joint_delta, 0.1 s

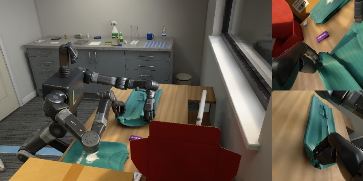R joints 70 32 -60 128 -115 80 -160, 378 -10 85, 0 0 -100, 43 90 0, 0, tips 12 40 123, 21 50 126, 3 49 126, -12 47 122, -28 49 109. L joints 82 8 -56 57 89 -84 -56, 582 -24 71, 0 0 -100, 14 99 0, 2, tips 15 -37 125, 21 -54 126, 6 -53 126, -13 -49 122, -28 -49 109. Torso joints 191. Base. Camera 661 -1213 879, -11 89 -45, 99 10 -4

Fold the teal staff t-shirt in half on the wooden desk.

R517484504494510513511500t508536480i497475487m503487493r500501500l500501500 L513507508505507483507498t506456476i498526487m499512493r501502499l500500500 B500500500
